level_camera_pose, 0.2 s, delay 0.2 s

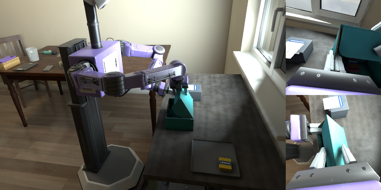R 177 568 1095, 17 86 48, 98 -8 -21, 50. L 180 626 1198, 94 26 -21, -22 0 -98, 6. Base. Camera 746, -3 46 89, 100 6 0
R544642524517586548598492479050 L545657550594526479478500402006 B500500500

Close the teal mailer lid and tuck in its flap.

R544642524517586548598492479049 L545657550594526479478500402021
